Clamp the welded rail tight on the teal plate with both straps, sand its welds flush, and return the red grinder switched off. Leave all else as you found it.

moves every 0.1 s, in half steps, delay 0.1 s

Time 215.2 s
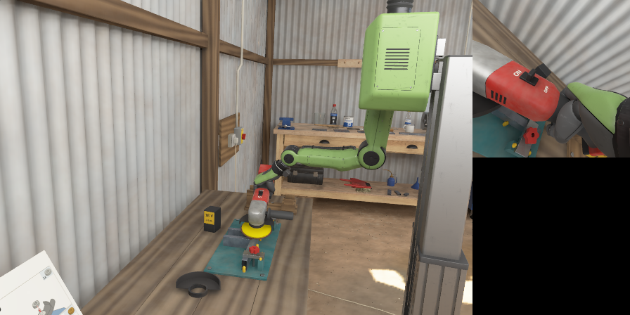C512 R533617610506598519405500530000t510535622i521553621m504547621r488559621e621560569

R501488498t497521492
hold
hold
hold
R500490497496500502500
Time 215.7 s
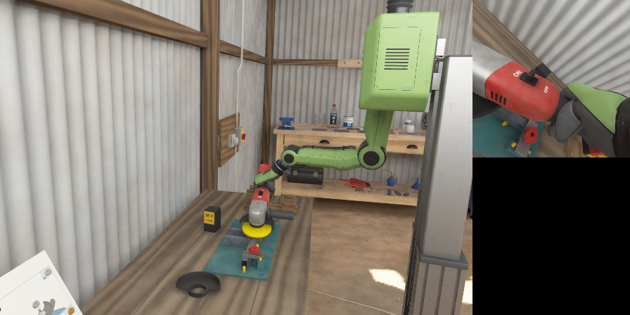C512 R533617610507598519405500530001t508534622i521553621m504547621r488560621e621560569

Ri499495498
hold
hold
hold
R501488498
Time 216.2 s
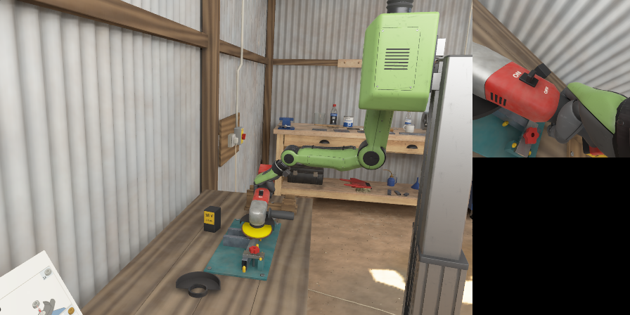C512 R533617610506598519405500531001t508534622i520552621m504547621r488560621e621560569

hold
R501488498497500500500
hold
hold
hold
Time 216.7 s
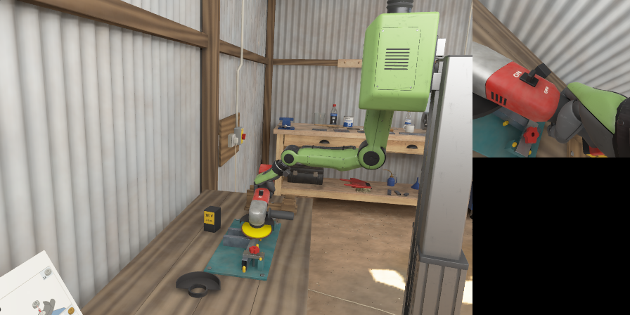C512 R533617610506598519405500531001t508534622i520553621m504547621r488560621e621560569

hold
hold
hold
Ri500495498
hold
